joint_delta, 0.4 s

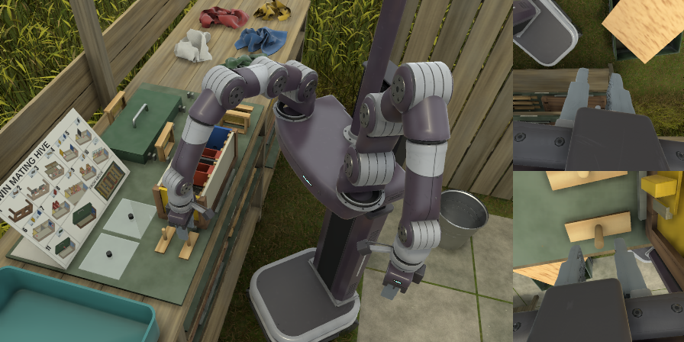R joints -21 60 2 86 0 32 61, 496 -22 103, -1 -1 -100, -64 -76 1, 36. L joints 72 1 21 128 -1 30 57, 139 438 269, -1 1 -100, 78 63 0, 24. Torso joints 873. Base. Camera 639 719 1151, -31 -61 -73, -91 42 3

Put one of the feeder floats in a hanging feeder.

R498501502501494491506500 L499501500499499500501500 B500500500
